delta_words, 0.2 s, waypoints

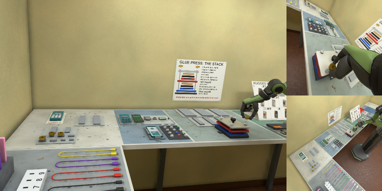R 623 359 1174, -2 100 1, -86 -2 51, 12, tips 16 27 124, 15 64 125, 6 44 64, -10 42 57. Base. Camera 478, 2 23 97, 100 -7 0

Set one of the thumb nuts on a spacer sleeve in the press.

R right 1 down 7 away 1 tipaway 0 close 12t501508498i501493498m500500500r500499501
